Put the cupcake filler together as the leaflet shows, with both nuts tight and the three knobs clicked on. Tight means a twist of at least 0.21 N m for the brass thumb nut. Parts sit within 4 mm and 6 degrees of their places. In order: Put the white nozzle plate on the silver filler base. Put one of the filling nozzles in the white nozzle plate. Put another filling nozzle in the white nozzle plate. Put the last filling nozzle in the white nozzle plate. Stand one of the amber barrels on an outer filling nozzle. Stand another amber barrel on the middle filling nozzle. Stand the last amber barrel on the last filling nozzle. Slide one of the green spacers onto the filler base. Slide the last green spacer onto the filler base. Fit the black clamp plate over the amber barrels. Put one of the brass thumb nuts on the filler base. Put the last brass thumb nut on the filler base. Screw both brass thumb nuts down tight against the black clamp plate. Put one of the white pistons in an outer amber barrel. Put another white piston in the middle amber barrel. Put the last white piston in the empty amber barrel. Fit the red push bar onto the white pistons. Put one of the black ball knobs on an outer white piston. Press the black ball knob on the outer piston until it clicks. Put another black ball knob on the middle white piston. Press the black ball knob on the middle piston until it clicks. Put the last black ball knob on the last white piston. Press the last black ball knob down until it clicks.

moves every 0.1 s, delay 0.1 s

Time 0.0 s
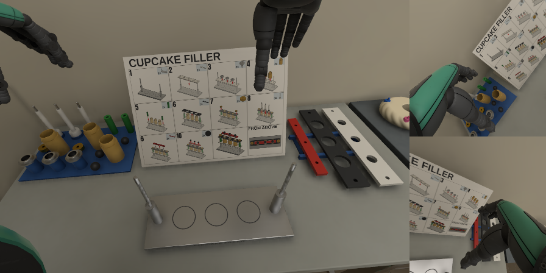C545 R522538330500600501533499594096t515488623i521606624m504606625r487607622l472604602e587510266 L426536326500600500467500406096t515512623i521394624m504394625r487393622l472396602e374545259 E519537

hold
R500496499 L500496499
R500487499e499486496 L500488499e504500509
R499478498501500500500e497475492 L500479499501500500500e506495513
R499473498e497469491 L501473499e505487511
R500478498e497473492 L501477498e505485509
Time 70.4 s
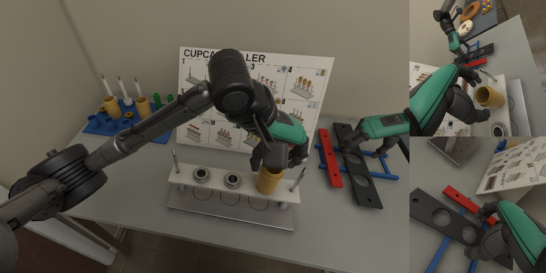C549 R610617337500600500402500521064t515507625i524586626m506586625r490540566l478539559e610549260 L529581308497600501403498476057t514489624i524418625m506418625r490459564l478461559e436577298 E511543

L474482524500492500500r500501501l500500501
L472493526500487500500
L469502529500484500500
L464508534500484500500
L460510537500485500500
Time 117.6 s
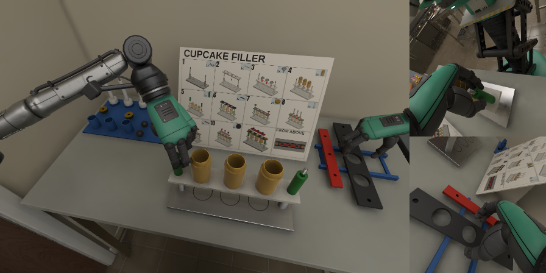C549 R610617337500600500402500521064t515507625i524586626m506586625r490540566l478539559e610550260 L478590317503600497444504583019t515469624i523436625m506435625r490458556l478458551e401558294 E511543

Lm500495500r501503503
Li500497500m500497500r500501506l501502505
Lr500501505l501501504
L500499499
L500493500r500500502l501501504
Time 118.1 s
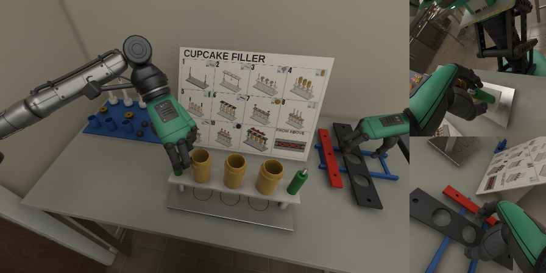C549 R610617337500600500402500521064t515507625i524586626m506586625r490540566l478539559e610550260 L478590317503600497444504583030t515476624i523431625m506430625r490460562l478460555e401558294 E511543

L500484500r500500502l501501504
L500470500r500500502e501487506
L498460502r500500502
L493463508500497501500r500500502
L489475515500494501500
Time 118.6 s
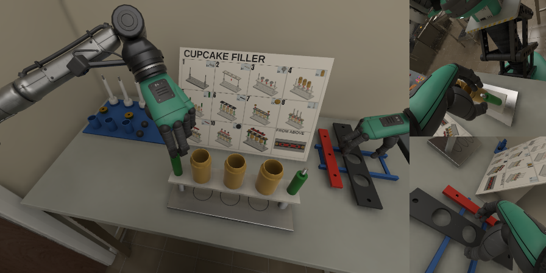C548 R610617337500600500402500521064t515507625i524586626m506586625r490540566l478539559e610550260 L478577318503600498444504583030t515476624i523431625m506430625r490460565l479461559e401554296 E511543

L487490518500488500500
L487502518500484500500
L484510520500481501500
L481514524500481501500
L480516527500481500500
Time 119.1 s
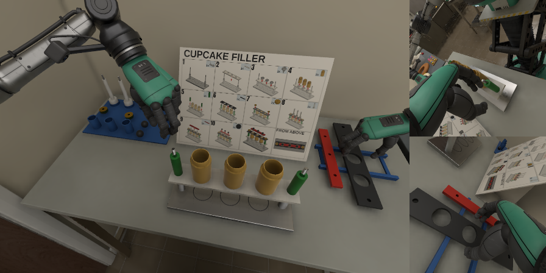C548 R610617337500600500402500521064t515507625i524586626m506586625r490540566l478539559e610550260 L470575328503600498424503565030t515476624i523431625m506430625r490460566l479461559e397551293 E511543

L480516527500481500500
L480516527500481501500
L479516526500481501500
L479516527501481501500
L480515527501481500500
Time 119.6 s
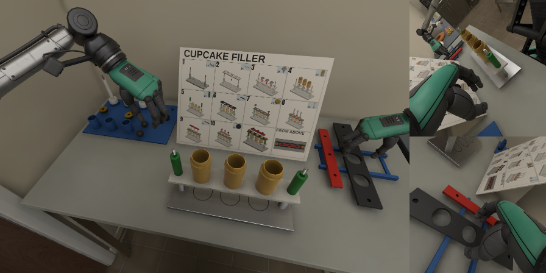C548 R610617337500600500402500521064t515507625i524586626m506586625r490540566l478539559e610550260 L459584342502600498407503535030t515476624i523431625m506430625r490460566l479461559e392551288 E511543

L480515527501480500500e494497495
L480516526500480501500
L480516526500481501500
L480515527501481501500
L480515527501481501500
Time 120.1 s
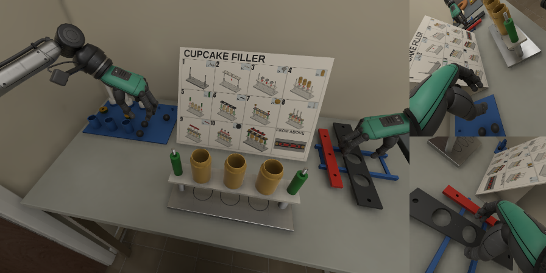C548 R610617337500600500402500521064t515507625i524586626m506586625r490540566l478539559e610550260 L449592356502600499400502501030t515476624i523431625m506430625r490460566l479461559e390551286 E511543

L480515527501481500500
L480516526501481500500
L480516526501481501500
L480515526500481501500
L480515527500481501500
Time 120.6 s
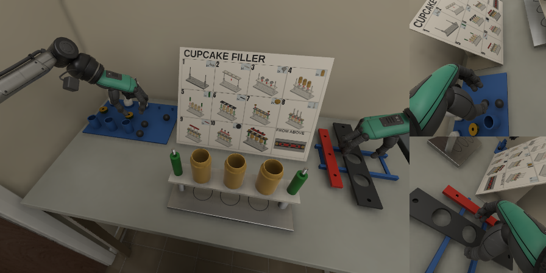C548 R610617337500600500402500521064t515507625i524586626m506586625r490540566l478539559e610550260 L438600370501600500406501466030t515476624i523431625m506430625r490460566l479461559e390553286 E511543

L480515527501481501500
L481515527501481501500
L481515527501481501500
L481515526501481501500
L484516522501484501500
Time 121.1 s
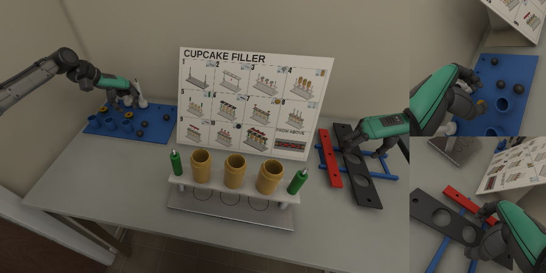C548 R610617337500600500402500521064t515507625i524586626m506586625r490540566l478539559e610550260 L427609385500600500424500436030t515476624i523431625m506430625r490460566l479461559e394555289 E511543

L489516516501488500500
L494516509500493500500
L498515503e504502503
L500509500
L500503500
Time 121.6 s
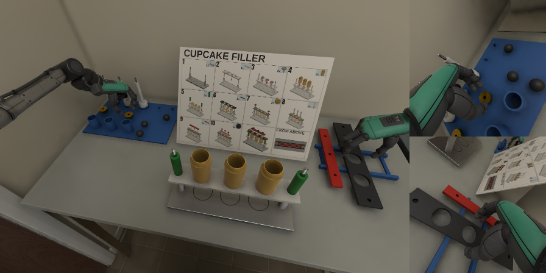C549 R610617337500600500402500521064t515507625i524586626m506586625r490540566l478539559e610549259 L423617390500600499434500425030t515476624i523431625m506430625r490460566l479461559e399557292 E511543

hold
hold
R500508499
R499516499
R499517500
R500512500
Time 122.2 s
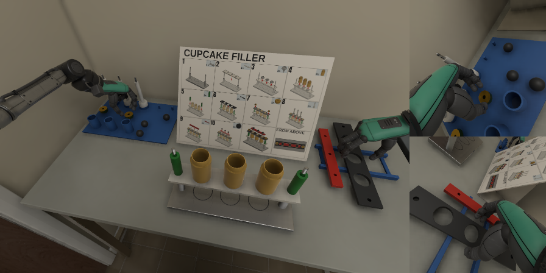C549 R610620337500600500402500521064t515507625i524586626m506586625r490540566l478539559e609551260 L423617391500600500434500425030t515476624i523431625m506430625r490460566l479461559e399558292 E511543

R500506500
hold
hold
hold
Rt500505500i500495500m500495500
Rt500510500i500490500
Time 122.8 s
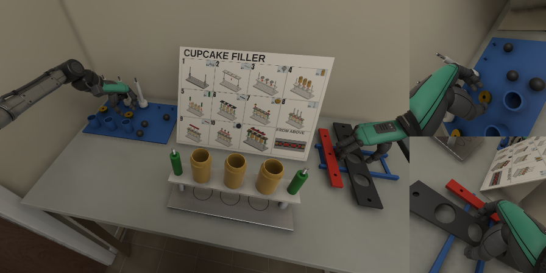C549 R610624337500600500402500521063t515507625i524586626m506586625r490540566l478539559e608553261 L423617391500600500434500425030t515476624i523431625m506430625r490460566l479461559e399558292 E511543

Rt499504500i500496500m500495500
Rt499504500i500501500m500495500
Rt500503500i500498500m500498500
Rt501512499i499493500m500495499r500500498l501500498
Rt501520497i499489499m500491498r500500497
Rt502522496i499489498m500490497l501500497
R500496500t502523496i499487498m500488497r500500497
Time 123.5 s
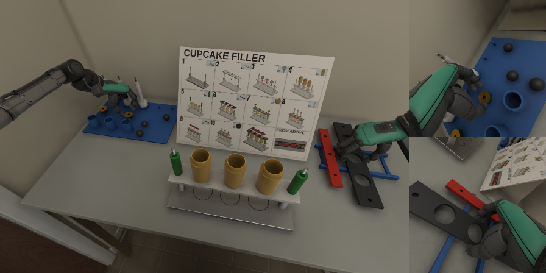C549 R610624337500600500402500521051t515514625i524580626m506580626r490540564l479539558e608552261 L423617390500600500434500425030t515476624i523431625m506430625r490460566l479461559e399557292 E511543

R500489500r500500497l500500498
R500476500l500500498
R500461500r500500497l500500498
R499449500e512477490
R500444500r500501497l500501498e510475491
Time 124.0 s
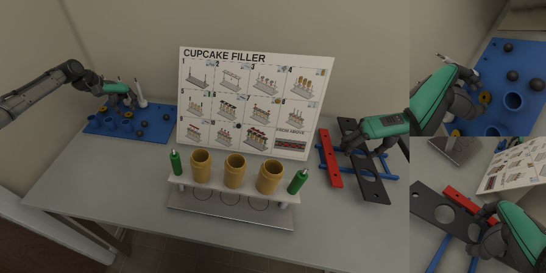C549 R610614337500600500402500521050t515514625i524579625m507580625r490540560l479540554e611549258 L423617390500600500434500425030t515476624i523431625m506430625r490460566l479461559e399557292 E511543

R497443498e509477491
R492443497
R485450496500502500500r500501499l500501498
R479461494500504500500
R476474492500509500500
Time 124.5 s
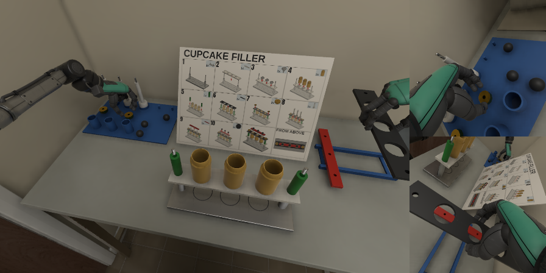C549 R606586336500600500403500522050t515514625i524579625m507580625r490541557l478541552e616538253 L423617391500600500434500425030t515476624i523431625m506430625r490460566l479461559e399558292 E511543

R475483492500515501500r499501499
R473489492500518501500
R468492490500519501500
R464495489500520500500
R460496488500520500500e506494480
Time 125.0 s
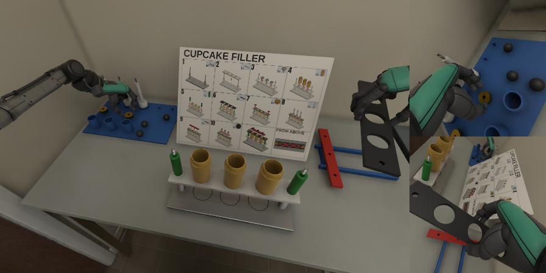C549 R592577332500600500412500547050t515514625i524579625m507580625r490542556l478541551e621536241 L423617391500600500434500425030t515476624i523431625m506430625r490460566l479461559e399558292 E511543

R458496487500519501500e504493485
R457496487500519501500
R457497487500520501500
R457497487500520500500
R458496487499520500500
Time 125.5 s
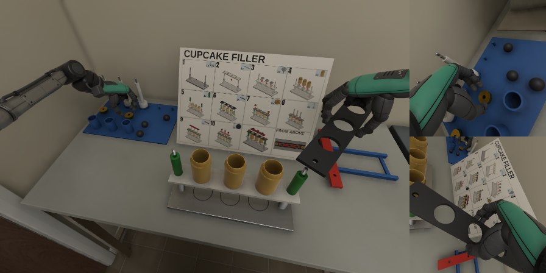C548 R570576326500600500434500575050t515514625i524579625m507580625r490542556l478541551e624533233 L423618391500600500434500425030t515476624i523431625m506430625r490460566l479461559e399558292 E511543

R458496487499520500500
R457497487499520501500
R457497487500520501500e491494526
R458497488500520500500
R458496488500520500500
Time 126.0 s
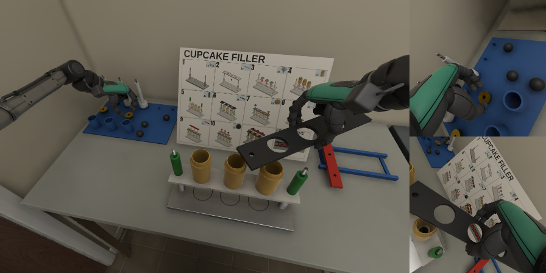C548 R548574319500600500464500593050t515514625i524579625m507580625r490542556l478541551e622532241 L423618391500600500434500425030t515476624i523431625m506430625r490460566l479461559e399558292 E511543

R458496487500520500500
R458496487500520500500
R459497488500520500500e464490549
R460497488500520500500e459488547
R465500490500517500500
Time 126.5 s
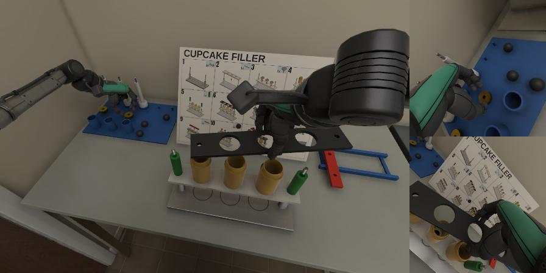C549 R526573313500600500500500600050t515514625i524579625m507580625r490542556l478541551e609528264 L423617391500600500434500425030t515476624i523431625m506430625r490460566l479461559e399558292 E511543

R473504492499512500500
R484510495499508500500
R493514497
R498512499
R499506499
